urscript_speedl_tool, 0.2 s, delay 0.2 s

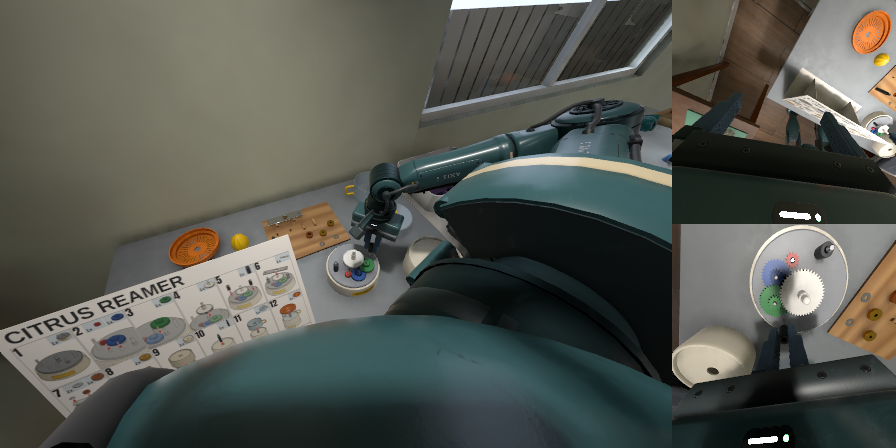R 95 483 358, -1 100 0, -89 -1 45, 13. L -552 137 65, 0 100 0, 74 0 67, 110. Base. Head -42 48. Camera 1389, 0 74 67, 100 0 0

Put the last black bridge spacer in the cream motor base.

speedl(in_tool([-0.001, -0.001, 0.022, 0.00, 0.00, 0.00]), a=5) # right
rq_move(255) # right
speedl(in_tool([0.000, 0.000, 0.000, 0.00, 0.00, 0.00]), a=5) # left
rq_move(0) # left
set_base([0.000, 0.000, 0.00])
set_head([0.00, 0.00])
